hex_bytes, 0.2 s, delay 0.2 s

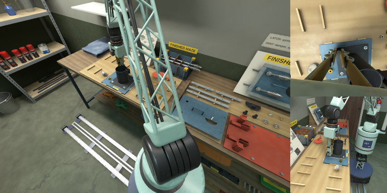R -198 619 846, 0 100 0, 66 0 -75, 19. Base. Camera 678, 0 74 67, 100 0 0

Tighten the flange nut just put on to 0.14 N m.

8008008007FF807411E4A800800800
